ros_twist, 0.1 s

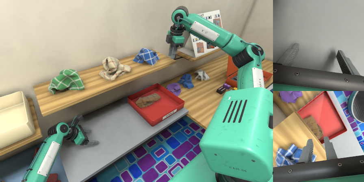R 598 -347 1242, 8 0 -100, -91 40 -7, 26. L 645 183 867, 0 -66 -75, -100 -2 1, 90. Base. Camera 65 281 1605, 64 -46 -61, -59 -81 -1

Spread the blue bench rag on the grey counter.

right_twist: {linear: {x: 0.153, y: 0.000, z: 0.007}, angular: {x: 0.03, y: 0.16, z: 0.53}}
right_gripper: {position: 0.026}
left_twist: {linear: {x: 0.000, y: 0.000, z: 0.000}, angular: {x: 0.00, y: 0.00, z: 0.00}}
left_gripper: {position: 0.090}
cmd_vel: {linear: {x: 0.000, y: 0.000}, angular: {z: 0.00}}
